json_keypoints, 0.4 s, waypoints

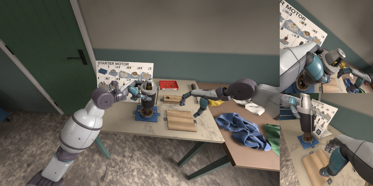R 615 -249 122, -18 25 -95, 83 56 -1, 76, tips 21 9 153, 34 106 155, 9 106 155. L 642 -2 211, 3 -95 -31, -99 -6 8, 77, tips 13 -11 153, 32 -106 155, 8 -110 155. Base. Camera 208 8 611, 72 7 -69, 9 -100 0
{"right": {"points": [636.8, -279.5, 235.8, 575.4, -276.0, 122.1, 655.1, -222.2, 121.4], "thumb": [20.9, 9.5, 153.1], "index": [33.9, 105.9, 154.6], "middle": [8.7, 106.1, 154.8]}, "left": {"points": [638.6, 111.9, 248.2, 594.2, -4.9, 214.6, 690.4, 0.8, 206.7], "thumb": [12.5, -10.9, 152.8], "index": [32.2, -106.3, 154.7], "middle": [7.9, -109.5, 155.1]}, "base": [0.0, 0.0, 0.000]}

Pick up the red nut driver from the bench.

{"right": {"points": [635.4, -279.5, 236.8, 574.1, -276.1, 123.0, 653.9, -222.1, 122.4], "thumb": [20.8, 9.5, 152.9], "index": [33.9, 106.1, 154.6], "middle": [8.7, 106.0, 154.8]}, "left": {"points": [636.8, 112.3, 219.5, 599.8, -3.9, 184.9, 681.6, 1.0, 178.3], "thumb": [24.6, -56.9, 144.4], "index": [31.5, -82.4, 152.6], "middle": [8.1, -83.5, 150.2]}, "base": [-0.2, 0.0, 0.000]}
